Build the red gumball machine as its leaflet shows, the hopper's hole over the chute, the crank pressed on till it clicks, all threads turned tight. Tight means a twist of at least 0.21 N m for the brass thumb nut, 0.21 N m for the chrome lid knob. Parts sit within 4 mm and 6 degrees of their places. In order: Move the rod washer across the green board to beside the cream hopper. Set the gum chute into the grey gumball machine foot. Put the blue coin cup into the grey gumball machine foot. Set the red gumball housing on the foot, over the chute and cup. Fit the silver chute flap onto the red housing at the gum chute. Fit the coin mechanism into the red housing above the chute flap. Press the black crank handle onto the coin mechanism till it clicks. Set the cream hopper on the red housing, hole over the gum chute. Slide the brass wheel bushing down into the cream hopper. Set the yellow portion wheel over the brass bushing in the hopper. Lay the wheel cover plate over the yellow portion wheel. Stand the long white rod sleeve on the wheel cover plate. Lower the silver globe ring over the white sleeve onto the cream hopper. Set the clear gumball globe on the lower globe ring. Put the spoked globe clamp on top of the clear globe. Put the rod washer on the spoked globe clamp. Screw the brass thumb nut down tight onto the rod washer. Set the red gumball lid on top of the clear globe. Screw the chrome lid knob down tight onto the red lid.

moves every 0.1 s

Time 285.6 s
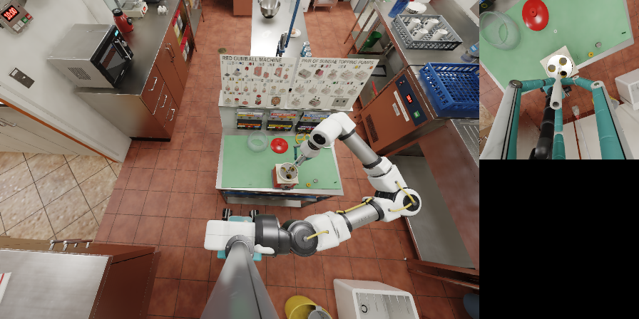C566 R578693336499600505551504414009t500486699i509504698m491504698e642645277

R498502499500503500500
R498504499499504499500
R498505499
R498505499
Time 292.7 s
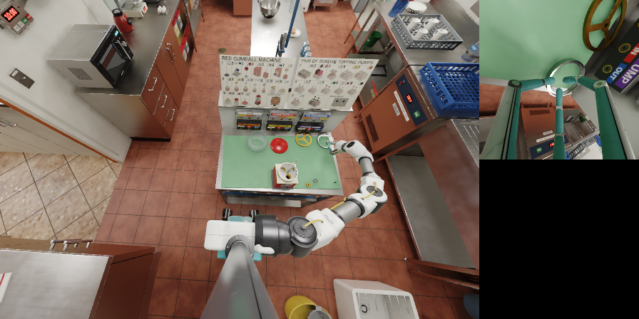C566 R672767400504584554505446584020t500484700i514508699m486508700e636672283

hold
R497499499
hold
hold
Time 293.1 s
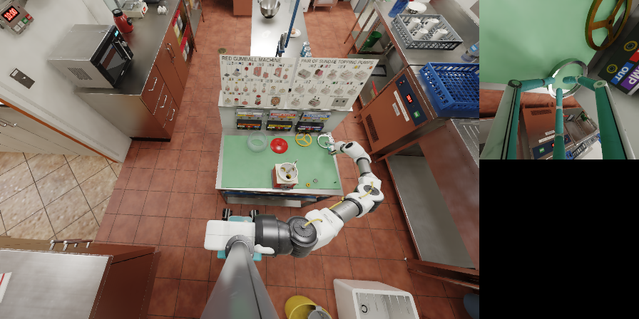C566 R672769400504584554507446584020t500484700i514508699m486508700e636673284

R497506499
R497514498
R497519498500501500500
R497517498
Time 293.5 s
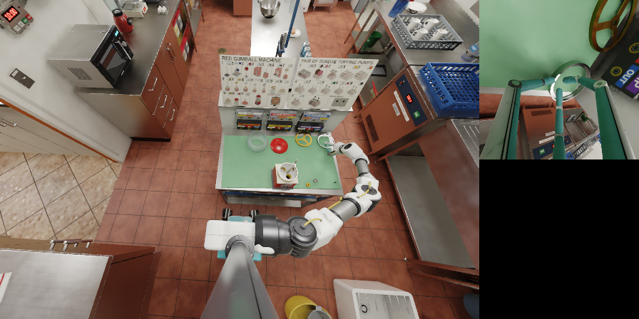C566 R672773400504584554507446584020t500484700i514508699m486508700e635675285

R498511498
hold
hold
Rt500502500i498499500m502498500
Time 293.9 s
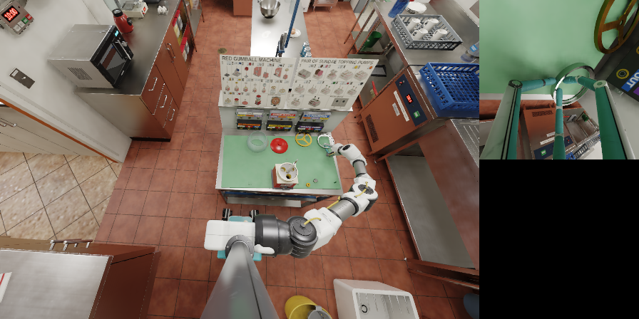C566 R672776400505584554507445583019t500485699i514508699m486508700e634677285

Rt500504500i496498500m504497500
Ri496498500m504497500
Rt500499500i496498500m505497500
Ri496497500m505497500
